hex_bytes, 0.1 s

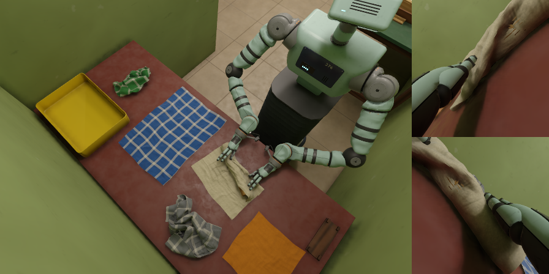R 129 1183 423, -31 89 -34, -61 -46 -64, 25, tips 47 87 63, 22 120 81, 4 129 85. L 268 1194 293, -32 89 -33, 61 46 65, 25, tips 47 -87 62, 23 -122 80, 4 -128 87. Base. Camera 1178, 1 91 40, 100 -1 0

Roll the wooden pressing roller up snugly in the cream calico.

80081A7D4800800800AB48008008008008008008008008008007FA7CB800800800B098008008008008008007FA7F37F4800800800
